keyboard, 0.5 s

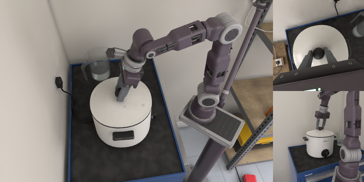R -62 694 535, -32 95 -5, -15 0 99, 43. Camera 932, 0 79 62, 100 0 0

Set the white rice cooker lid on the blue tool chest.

> r36 x10
